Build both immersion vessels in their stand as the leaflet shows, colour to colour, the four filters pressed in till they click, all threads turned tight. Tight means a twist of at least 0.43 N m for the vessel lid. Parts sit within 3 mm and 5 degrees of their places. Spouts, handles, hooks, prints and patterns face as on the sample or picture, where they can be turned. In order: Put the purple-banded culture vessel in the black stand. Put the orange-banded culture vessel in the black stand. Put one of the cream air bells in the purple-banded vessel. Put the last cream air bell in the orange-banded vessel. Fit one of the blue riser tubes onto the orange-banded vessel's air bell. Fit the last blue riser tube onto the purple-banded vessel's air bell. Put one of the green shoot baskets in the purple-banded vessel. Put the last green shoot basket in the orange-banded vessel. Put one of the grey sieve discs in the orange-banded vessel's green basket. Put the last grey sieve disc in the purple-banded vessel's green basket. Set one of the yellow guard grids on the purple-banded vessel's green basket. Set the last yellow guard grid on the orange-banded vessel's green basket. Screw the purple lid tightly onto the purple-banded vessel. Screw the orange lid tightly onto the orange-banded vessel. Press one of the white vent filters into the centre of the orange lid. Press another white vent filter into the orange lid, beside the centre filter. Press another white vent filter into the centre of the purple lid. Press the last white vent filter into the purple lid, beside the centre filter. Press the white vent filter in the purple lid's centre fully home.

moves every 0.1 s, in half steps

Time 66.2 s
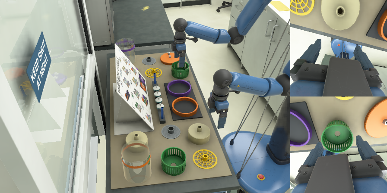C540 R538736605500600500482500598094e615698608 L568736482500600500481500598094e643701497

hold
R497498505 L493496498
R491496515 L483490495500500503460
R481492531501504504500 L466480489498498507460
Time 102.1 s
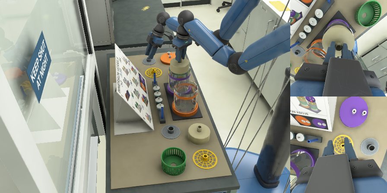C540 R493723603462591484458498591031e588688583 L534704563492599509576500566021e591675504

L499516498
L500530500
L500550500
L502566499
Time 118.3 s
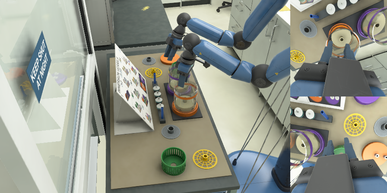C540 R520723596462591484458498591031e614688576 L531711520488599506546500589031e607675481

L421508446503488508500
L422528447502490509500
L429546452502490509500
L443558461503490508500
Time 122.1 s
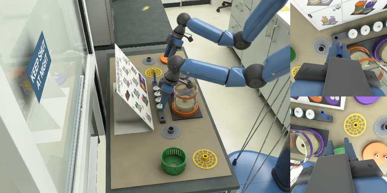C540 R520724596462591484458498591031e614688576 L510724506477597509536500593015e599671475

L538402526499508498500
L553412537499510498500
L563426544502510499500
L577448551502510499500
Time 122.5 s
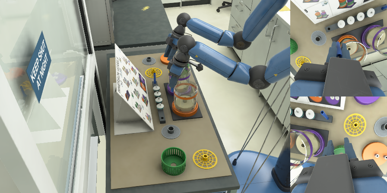C540 R520724596462591484458498591031e614688576 L522706514478597511542500591015e604674478

L583472556499510498500
L574504551499510498500
L558532541500508500500
L533554522500506500500
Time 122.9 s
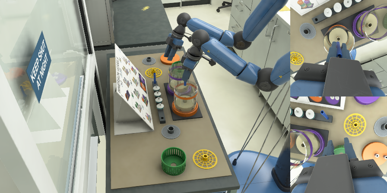C540 R520723596462591484458498591031e614688576 L537708524479597511548501588015e613680481

L511566507
L500570500
L499566498
L500550500
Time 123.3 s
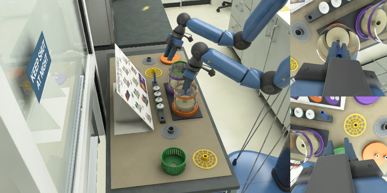C540 R520724596462591484458498591031e614688576 L538723524479597511549500587015e617683479

L501530502
L503514500
hold
hold
hold
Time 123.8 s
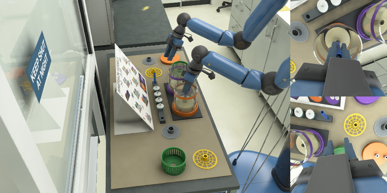C540 R520723596462591484458498591031e614688576 L538726525479597511549500587015e618683478

hold
hold
L498504501
L498510501
L500512500502500499500
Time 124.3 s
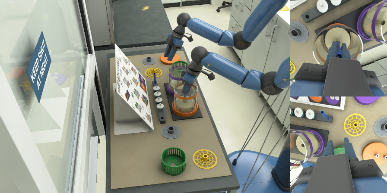C540 R520724596462591484458498591031e614688576 L538728525479597511549500587015e618683478

L500514500
L500518500
L502522499
L502524499500500500500
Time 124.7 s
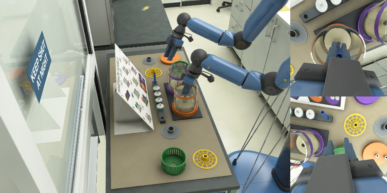C540 R520723596462591484458498591031e614688576 L537731525479597512549500587015e618683478

L502522499
L502520499
L503518500
L503520500
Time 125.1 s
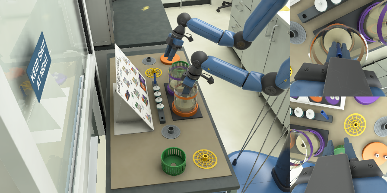C540 R520723596462591484458498591031e614688576 L537733525478597512549500587015e619683478

L502524499
L502526499
L503530500
hold
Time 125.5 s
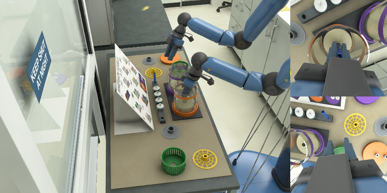C540 R521723596462591484458498591031e614688576 L537734525477596513549500587014e619683478

hold
L503522498
L503514498
L504508499
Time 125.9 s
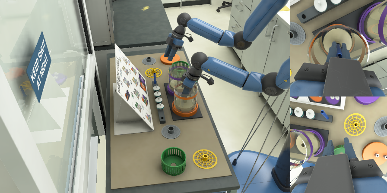C540 R520724596462591484458498591031e614688576 L537734525478597513549500587014e619684478

L504506499
hold
hold
L504506499499500498510
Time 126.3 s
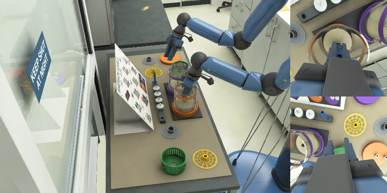C540 R520723596462591484458498591031e614688576 L537734525478597512549500587014e619684478

hold
hold
hold
hold
L500500500
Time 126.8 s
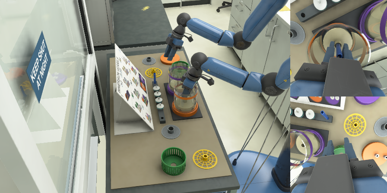C540 R520724596462591484458498591031e614688576 L538735524479597512549500587024e619684478

R498500497 L500490500
R491502489 L500478500
R480506478502498499500 L500458500
R467512468500494497500 L500436500
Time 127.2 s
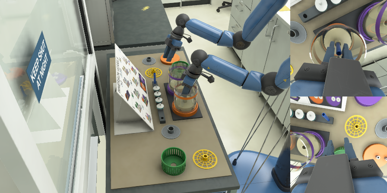C540 R518724594463591484458498591031e613687576 L538729525479597512549500587024e619683478

R455518457501492494500 L499428498
R444520445501492494500 L499432496
R445518444501492494500 L494448477500494497500
R452516449502492496500 L487468449501486494500
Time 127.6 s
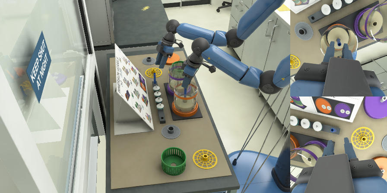C540 R508728584467593482453500588031e602683574 L537716524479597512548500588024e616682479

R463512460502492496500 L485486423501480492525
R477506475 L481498405501478489500
R487502487 L477510398500478490500
L477518398498478491500
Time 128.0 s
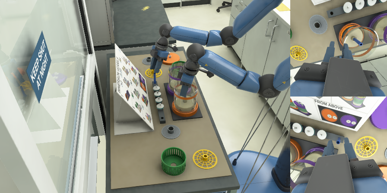C540 R500731577470594482449500586031e596679573 L532714503484598509532496595024e613682472

L479524399498478491500
L478528402499478493500
L478532402499478493500
L477534401497478492500
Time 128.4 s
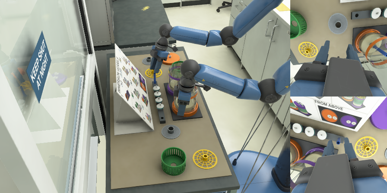C540 R500731577470594482449500586031e596679573 L527721481490599507515495599049e610681464

L478532405497480492500
L480528414498480494500
L485520430499484496500
L491510453498492497500
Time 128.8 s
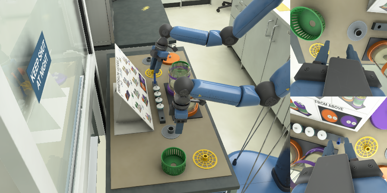C540 R500731577470594482449500586031e596679573 L522727462494600504501496600049e605679457

L496504475
L498500491
hold
hold
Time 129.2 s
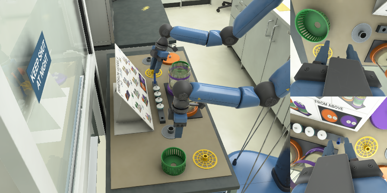C540 R500731577470594482449500586031e596679573 L522728458495600503500497600049e604678456

R504512499 L500500500
R506526498
R504544499
R503554500
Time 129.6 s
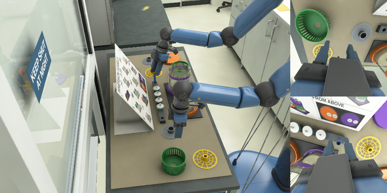C540 R501736577470594482449500586031e597679572 L522728458495600503500497600049e604678456

R501548502
R500536500
R500526500
R502518499
